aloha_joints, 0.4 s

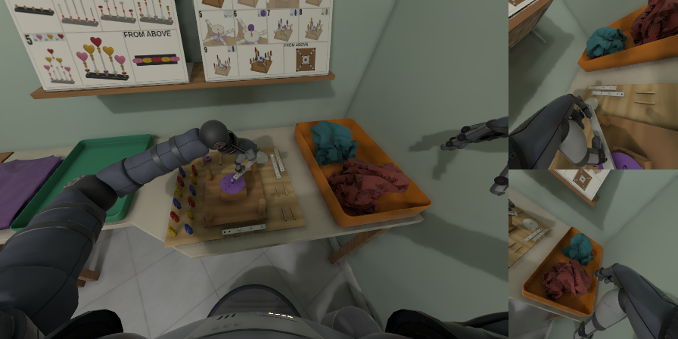R joints -26 76 70 125 88 -98 22, 361 -440 318, 0 0 -100, 100 0 0, 96, tips 15 -12 123, 21 106 124, 4 106 125, -13 107 122, -28 104 102. L joints 64 30 -67 104 51 -71 32, 549 24 113, 1 -1 -100, -80 60 -1, 24, tips 17 -20 106, 17 -73 108, 7 -45 62, -10 -43 56, -22 -42 51. Torso joints 642. Base. Head 0 49. Camera 128 0 570, 66 0 -75, 0 -100 0
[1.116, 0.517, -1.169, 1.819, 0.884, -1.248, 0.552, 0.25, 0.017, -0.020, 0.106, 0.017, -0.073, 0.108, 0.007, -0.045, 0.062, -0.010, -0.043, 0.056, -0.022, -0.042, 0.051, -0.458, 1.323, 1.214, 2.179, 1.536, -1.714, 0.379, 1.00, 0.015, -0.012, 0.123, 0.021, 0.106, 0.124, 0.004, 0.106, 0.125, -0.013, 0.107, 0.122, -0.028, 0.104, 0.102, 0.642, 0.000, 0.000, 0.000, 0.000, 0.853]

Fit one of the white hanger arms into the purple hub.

[1.103, 0.516, -1.175, 1.813, 0.870, -1.234, 0.551, 0.09, 0.017, -0.027, 0.104, 0.018, -0.067, 0.106, 0.007, -0.045, 0.062, -0.010, -0.043, 0.056, -0.021, -0.041, 0.051, -0.458, 1.324, 1.213, 2.179, 1.536, -1.713, 0.379, 1.00, 0.015, -0.012, 0.123, 0.021, 0.106, 0.124, 0.004, 0.106, 0.125, -0.013, 0.107, 0.122, -0.028, 0.104, 0.102, 0.642, 0.000, 0.000, 0.000, 0.000, 0.853]
